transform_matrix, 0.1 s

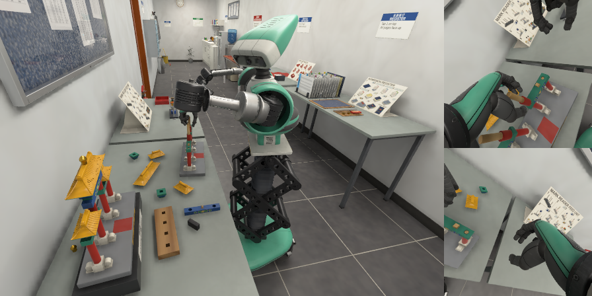R 422 -296 224, 0 0 -100, 100 9 0, 34, tips 15 22 125, 24 72 125, 7 71 125, -10 40 66, -21 39 59. L 394 -90 199, 2 0 -100, -93 38 -2, 33, tips 14 -23 124, 24 -71 125, 7 -71 125, -10 -39 64, -21 -39 59. Base. Camera 191 985 672, 2 -87 -50, -100 -4 3
right matrix: -0.090 0.996 -0.002 0.422 0.996 0.090 0.001 -0.296 0.001 -0.001 -1.000 0.224; gripper: 0.034; thumb: 0.015 0.022 0.125; index: 0.024 0.072 0.125; middle: 0.007 0.071 0.125; ring: -0.010 0.040 0.066; little: -0.021 0.039 0.059
left matrix: -0.377 -0.926 0.015 0.394 -0.926 0.377 -0.005 -0.090 -0.001 -0.016 -1.000 0.199; gripper: 0.033; thumb: 0.014 -0.023 0.124; index: 0.024 -0.071 0.125; middle: 0.007 -0.071 0.125; ring: -0.010 -0.039 0.064; little: -0.021 -0.039 0.059
base: 0.000 0.000 0.000

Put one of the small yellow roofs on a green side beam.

right matrix: -0.090 0.996 -0.001 0.421 0.996 0.090 0.001 -0.296 0.001 -0.001 -1.000 0.224; thumb: 0.015 0.022 0.124
left matrix: -0.377 -0.926 0.015 0.394 -0.926 0.377 -0.004 -0.090 -0.002 -0.016 -1.000 0.234; thumb: 0.015 -0.024 0.124; index: 0.024 -0.072 0.125; middle: 0.007 -0.072 0.125; ring: -0.010 -0.039 0.065
